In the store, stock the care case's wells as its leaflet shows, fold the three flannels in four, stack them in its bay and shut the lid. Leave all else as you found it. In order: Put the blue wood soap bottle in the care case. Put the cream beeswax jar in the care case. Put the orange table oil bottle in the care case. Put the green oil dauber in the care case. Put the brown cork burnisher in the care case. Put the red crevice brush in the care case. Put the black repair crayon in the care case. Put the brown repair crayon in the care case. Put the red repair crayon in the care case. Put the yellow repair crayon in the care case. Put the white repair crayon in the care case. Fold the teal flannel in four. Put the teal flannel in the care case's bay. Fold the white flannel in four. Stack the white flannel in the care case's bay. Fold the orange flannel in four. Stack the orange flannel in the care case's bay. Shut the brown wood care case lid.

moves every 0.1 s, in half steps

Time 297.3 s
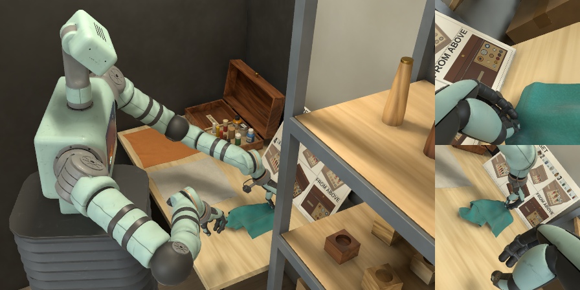C536 R498770514500600500578500562016t513527603i518555604m503557604e477705428 L552799572500600501401500515006t514469603i518448604m503451604e465743611

Rt499494501i500503501m500500501 Lt498519502m500485501
Ri500502501 Lt499508501m500493501
Lt500502500
Rt500497501
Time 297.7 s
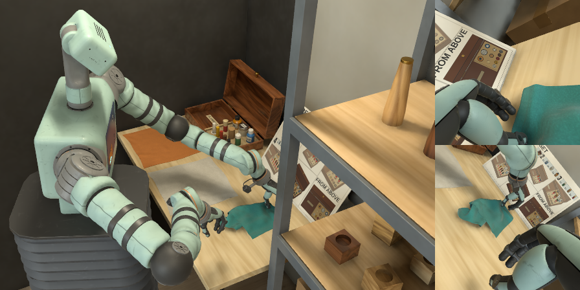C536 R498770514500600500578500562022t512522605i518556606m503557605e477705428 L552799572500600501401500515026t513480604i518442605m503441605e465743611

Lm500501500
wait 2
R499498502 L497494501
R508500509 L497480501
R517504518 L497462501
R526508528500498500500 L497448503
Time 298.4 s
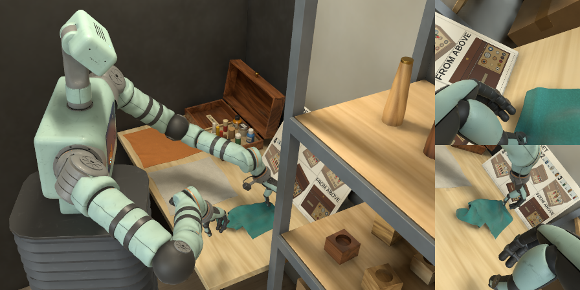C536 R501771516500600500578500562022t513522605i518556606m503557605e479706430 L552795572500600501401500515026t513480604i518442605m503441605e465742612

R533510532 L492440504498502499500
R537510534501498498500 L475440511497506501500
R540510537 L457448521499512502500
R540512537 L444462527500516500500
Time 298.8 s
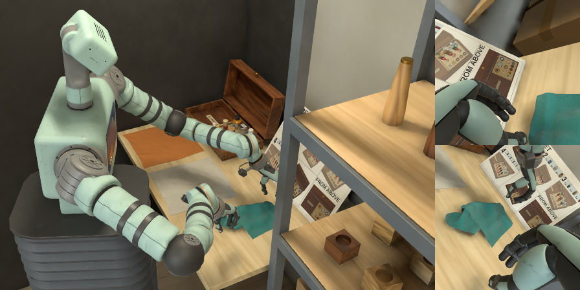C536 R509774523500600500577500563022t513522605i518556606m503557605e483708438 L547783574500600500402500519026t513480604i518442605m503441605e462742619

R538512536502498501500 L438472532500516500500
R538516536 L436476533499518502500
R536520536501498498500 L437478531499518502500
R535524533 L435480531499518502500
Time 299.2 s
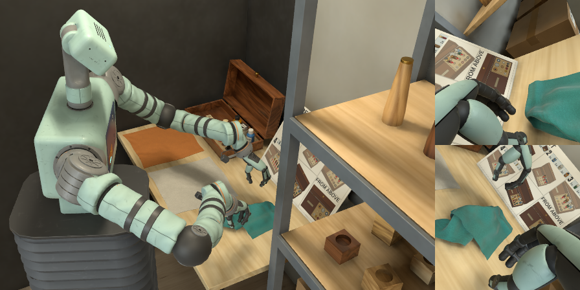C536 R518778531500600500576500564022t513522605i518556606m503557605e487711446 L534777581500600500405500532026t513480604i518442605m503441605e452743632

R534526531e514510545 L433480530500518500500
R534528531501498498500e512512546 L432482527500516500500
R532530530 L432482525499516502500
R530534529500498500500 L433484524499516502500
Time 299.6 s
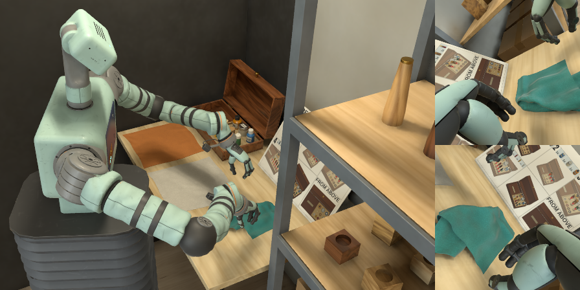C536 R526785538500600500576500565022t513522605i518556606m503557605e490714456 L519773587501600500410501544026t513480604i518442605m503441605e442741643

R530534529500498500500 L432484521499514502500
R527528526501498498500 L437486519499512502500
R522524522 L445488517499512502500
R518518517 L458490513499510502500
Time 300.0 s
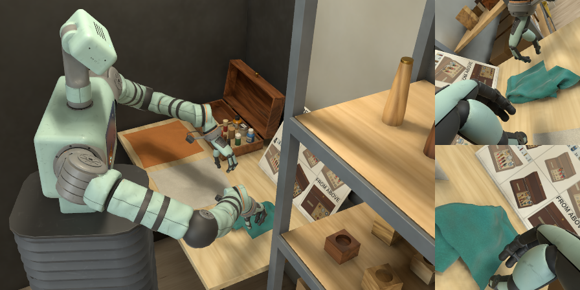C536 R533793545500600500575500566022t513522605i518556606m503557605e491718466 L506771592500600499415501552026t513480604i518442605m503441605e431736652

R511512510 L470492509500506500500
R505504504 L482494502
hold
R499498497500498500500
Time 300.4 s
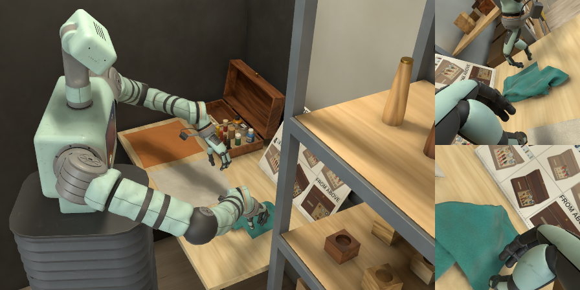C536 R535795546500600500575500566022t513522605i518556606m503557605e490719469 L502770593501600499416501555026t513480604i518442605m503441605e428735655

hold
R498496499
hold
hold
R497498497
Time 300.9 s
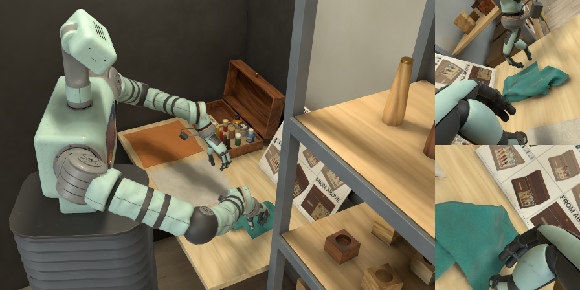C536 R535795546500600500574500567022t513522605i518556606m503557605e491719469 L502770593500600499416501555026t513480604i518442605m503441605e428735655

R498498495 L497496497
hold
hold
hold
R498504499
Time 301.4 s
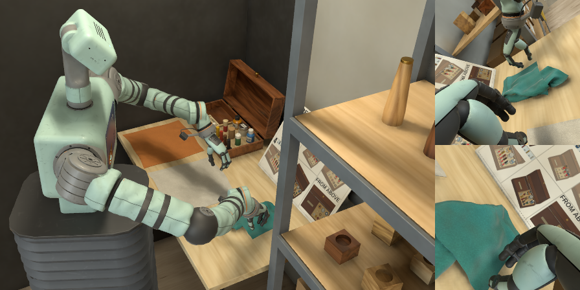C536 R535795546500600500574500567022t513522605i518556606m503557605e491719469 L502770593500600499416501555026t513480604i518442605m503441605e428735655

R498512499
R498518499
R500522500501502498500
R500518500
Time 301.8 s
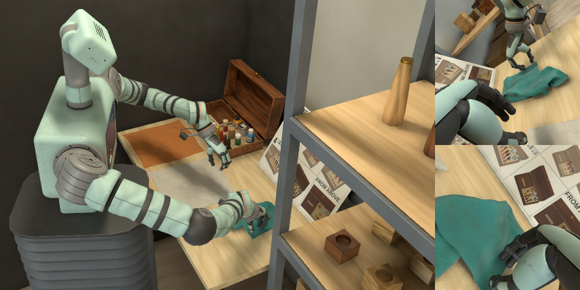C536 R535799546500600500575500567022t513522605i518556606m503557605e489722471 L502770593500600499416501555026t513480604i518442605m503441605e428735655

R498510499
R496504499500500500500
hold
hold
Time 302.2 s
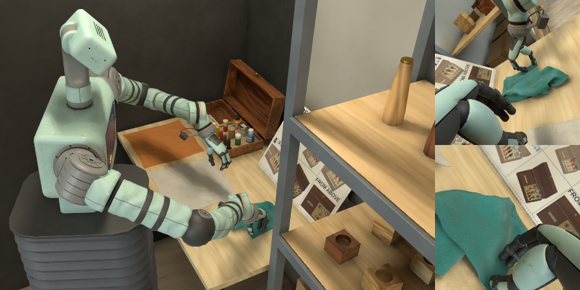C536 R535801546500600500575500566022t513522605i518556606m503557605e489723471 L502770593500600499416501555026t513480604i518442605m503441605e428735655

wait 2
R499500497
R499502497
R498502499
R498500499
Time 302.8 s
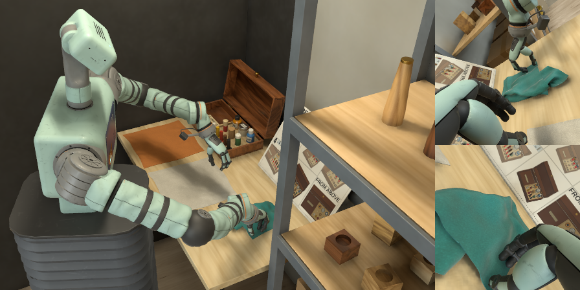C536 R535802546500600500575500566022t513522605i518556606m503557605e488723472 L502770593500600499416501555026t513480604i518442605m503441605e428735655

hold
R499500497
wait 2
Rt500506500i500494500m500495500
hold
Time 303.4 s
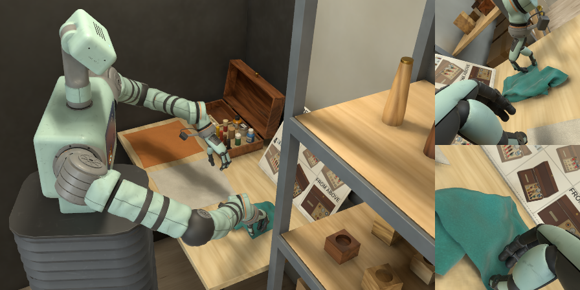C536 R535802546500600500575500566018t513524605i518554606m503555605e488723472 L502770593500600499416501555026t513480604i518442605m503441605e428735655

Rt500506500i500494500m500495500
Rt500506500i500494500m500495500
R496502499t500505500i500494500m500495500
Rt500506500i500493500m500495500
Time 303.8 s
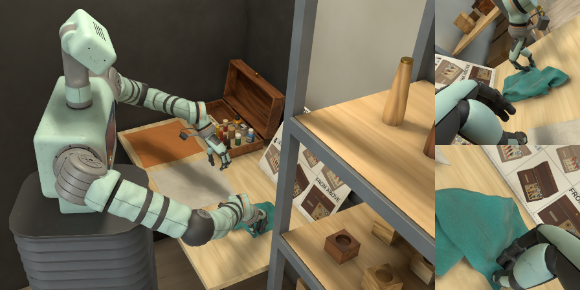C536 R535802546500600500575500566006t512530605i518547606m503548605e488724472 L502770593500600499416501555026t513480604i518442605m503441605e428735655

Rt500506499i500493499m500495500
R499502497t500506500i500493499m500495500
Rt500506500i500493498m500495500
Rt500502499m500494500
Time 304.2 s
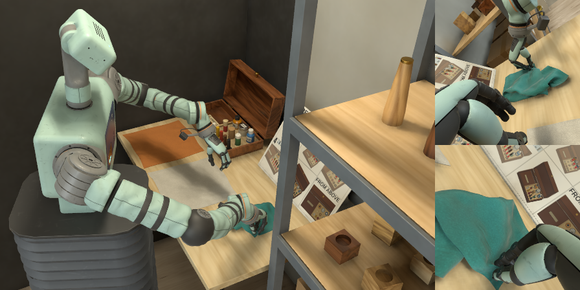C536 R535802546500600500575500566000t512532606i518543606m503544606e488723472 L502770593500600499416501555026t513480604i518442605m503441605e428735655

Ri499497499m500494500
Rt501511496i499493497m501497498
Rt502523492i498487494m501496496
Rt504532487i497482491m501493495
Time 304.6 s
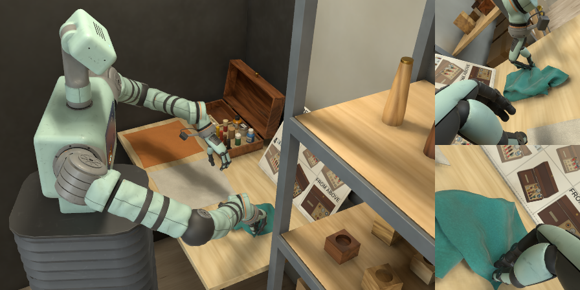C536 R535802546500600500575500566000t512532605i517541605m504542605e489723472 L502770593500600499416501555026t513480604i518442605m503441605e428735655

Rt504533485i497481490m501492495
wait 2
Rt504531485
hold
R497504497
hold
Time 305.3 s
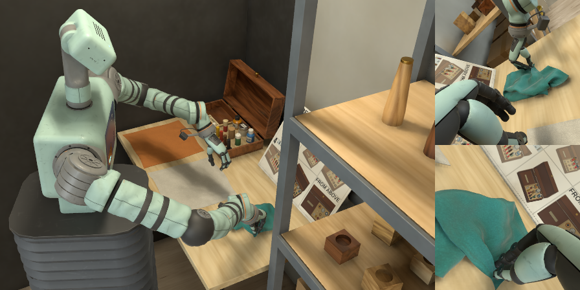C536 R535802546500600500575500566000t512534605i518540605m507543606e488724472 L502770593500600499416501555026t513480604i518442605m503441605e428735655

hold
hold
hold
hold
hold
hold
R499502497
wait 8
R498494499
R496482499
R492466499
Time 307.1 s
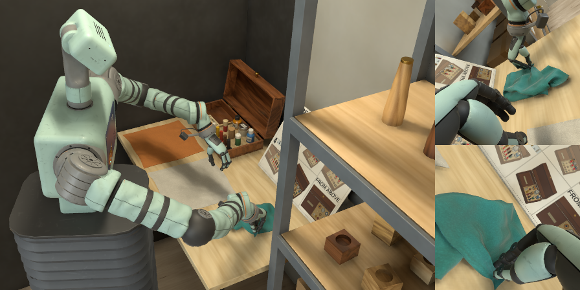C536 R535800546500600500575500566000t512534605i519540605m507543606e489723471 L502770593500600499416501555026t513480604i518442605m503441605e428735655

R487446500
R486430504
R484422503
R484420503
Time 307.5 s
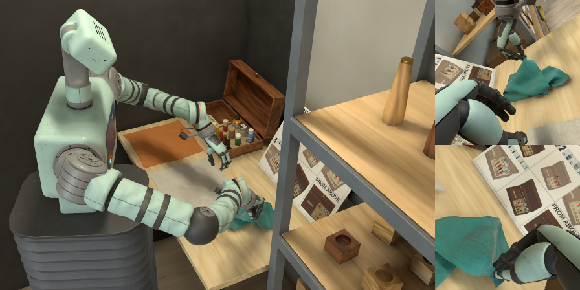C536 R532785547501600500575499566000t512534605i519540605m507543606e491716466 L502770593500600499416501555026t513480604i518442605m503441605e428735655

R484420503502500501500e514452484
R482420504503498499500e513450486
R480420504503498497500
R480420504506500496500
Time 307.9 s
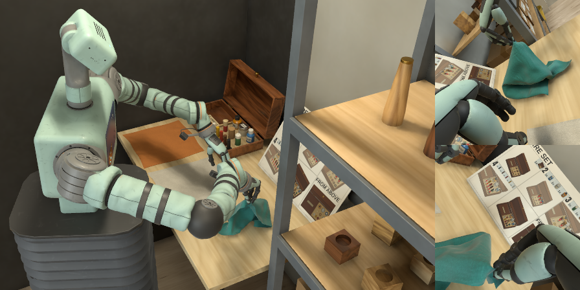C536 R528767549503600503574496567000t512534605i518540605m507543606e494706462 L502770593500600499416501555026t513480604i518442605m503441605e428735655

R480418504506500494500
R478420503506500494500
R477422505506500494500
R477422505507500492500
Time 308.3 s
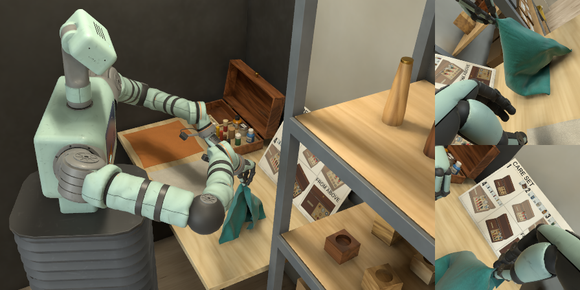C536 R524750550508599508574489566000t512534605i518540605m507543606e494699458 L502770593500600499416501555026t513480604i518442605m503441605e428735655

R480420504507500492500
R478420501507500492500
R479420499510500491500e499460485
R480420495513500487500e496462482
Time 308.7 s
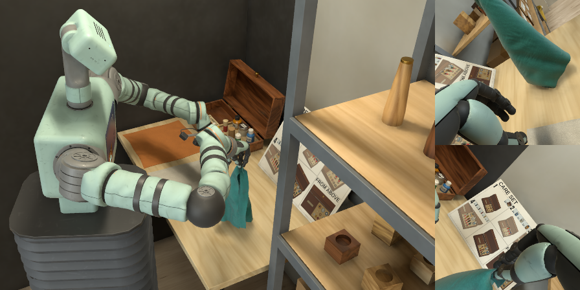C536 R520733551516598514573479565000t512533606i518540605m507543606e494690455 L502770593500600499416501555026t513480604i518442605m503441605e428735655

R482422492513500486500
R482422492514500484500i497483491
R482428492513500486500
R486438491513500487500
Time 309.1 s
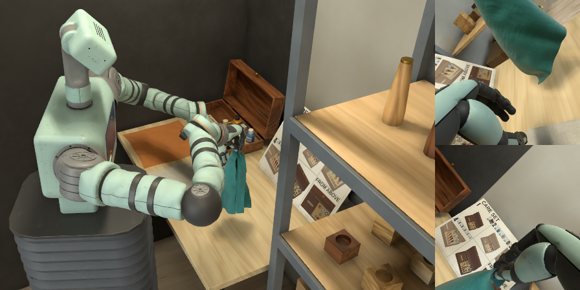C536 R517716549527593524570464562000t511533606i518540605m507543606e493684450 L502770593500600499416501555026t513480604i518442605m503441605e428735655

R490452492510500489500
R491466495507500492500
R495480496
hold
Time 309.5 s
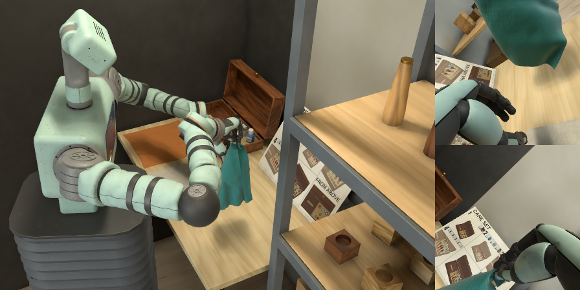C536 R516711549531591528568458560000t511533606i518540605m507543606e492682448 L502770593500600499416501555026t513480604i518442605m503441605e428735655

hold
hold
hold
hold
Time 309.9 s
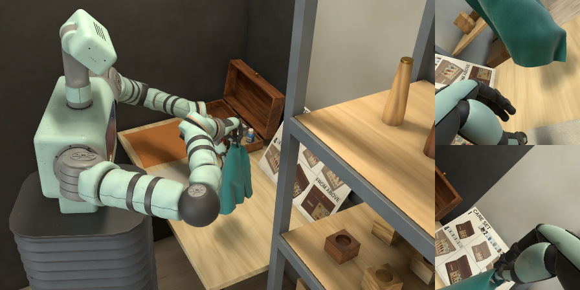C536 R516711549531591528568458560000t511533606i518540605m507543606e492682448 L502770593500600499416501555026t513480604i518442605m503441605e428735655

hold
hold
hold
hold
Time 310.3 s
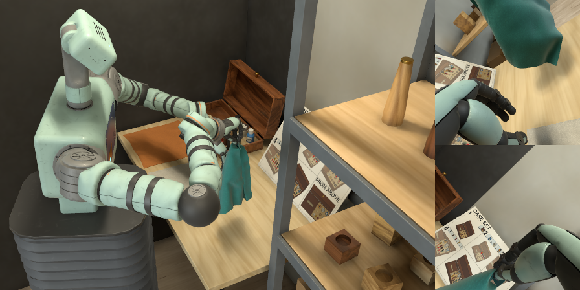C536 R516711549531591528568458560000t511533606i518540605m507543606e492682448 L502770593500600499416501555026t513480604i518442605m503441605e428735655

hold
hold
hold
hold
